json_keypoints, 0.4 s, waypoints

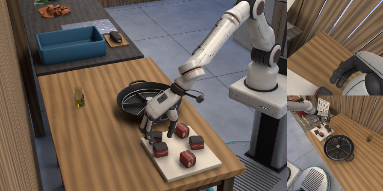R 779 -16 110, -1 -1 -100, 91 -42 -1, 54, tips 21 29 176, 33 104 178, 9 104 178, -14 57 94, -30 55 85. Camera 1654 835 1042, -58 -63 -52, -72 69 -2
{"arm": {"points": [780.8, -15.0, 230.2, 745.8, -0.9, 110.5, 812.6, -31.8, 110.0], "thumb": [20.9, 28.9, 176.1], "index": [33.5, 103.6, 178.3], "middle": [8.8, 104.1, 178.3], "ring": [-14.2, 57.0, 94.1], "little": [-30.2, 55.1, 84.9]}}

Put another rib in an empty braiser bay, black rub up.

{"arm": {"points": [781.7, -13.6, 228.7, 747.2, 0.8, 108.9, 814.2, -30.0, 108.6], "thumb": [21.0, 29.2, 176.6], "index": [33.7, 102.9, 178.3], "middle": [8.8, 104.1, 178.2], "ring": [-14.3, 57.5, 93.6], "little": [-30.1, 55.6, 84.7]}}
